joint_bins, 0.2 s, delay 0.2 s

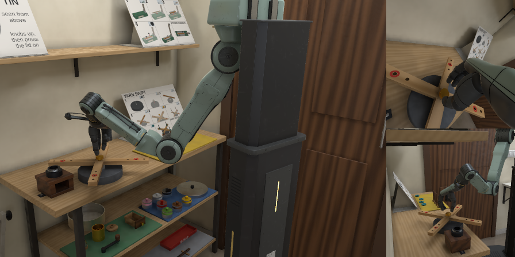R joints -45 24 100 -41 -113 64, 545 292 947, 0 0 -100, 77 -64 0, 40, tips 19 26 149, 31 86 150, 8 85 149, -13 48 79. Torso joints 660. Base. Camera -822 855 1504, 75 -59 -30, -61 -79 2

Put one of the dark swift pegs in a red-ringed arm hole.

128 128 128 128 128 128 124 128 110 130 125 146 130 126 106 106 128 128 128 128 128 128 128
